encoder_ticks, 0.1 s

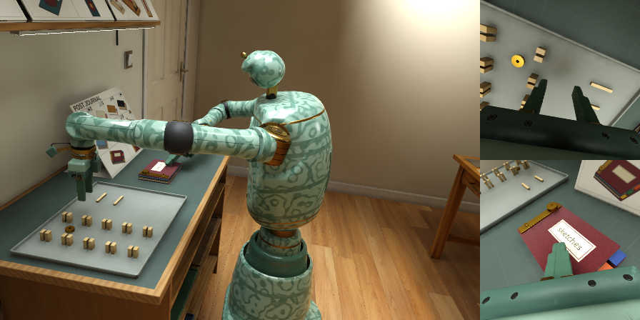R joints 83 50 -90 128 -155 43 30, 491 -45 38, 47 68 -56, 82 -57 0, 0. L joints 117 39 -113 58 -103 100 -11, 643 362 82, 1 -1 -100, 7 -100 1, 44. Torso joints 224. Base. Camera 162 1331 632, 3 -93 -37, -99 -7 11
2989,2620,1026,3509,287,2538,2394,0,3381,2486,758,2702,872,3187,1923,44,224,0,0,2048

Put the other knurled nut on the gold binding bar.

2989,2620,1019,3504,295,2541,2387,0,3379,2485,758,2697,873,3187,1919,44,223,0,2,2048
